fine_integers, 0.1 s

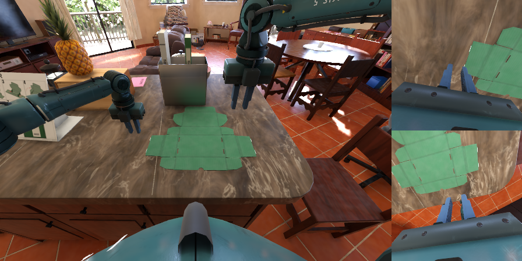R 479 -129 274, 0 -1 -100, -1 -100 1, 23. L 556 253 99, 0 1 -100, 1 -100 -1, 21. Base. Head 0 43. Camera 112 0 511, 73 0 -68, 0 -100 0
47866,-12901,27426,31339,-127,-75,2289,55577,25279,9932,-31272,-119,8,2110,0,0,0,-7,7522

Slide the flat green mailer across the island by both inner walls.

49274,-15675,23451,31264,-117,-50,1940,55575,25274,9439,-31271,-111,2,1810,-31,-3,0,11,7511
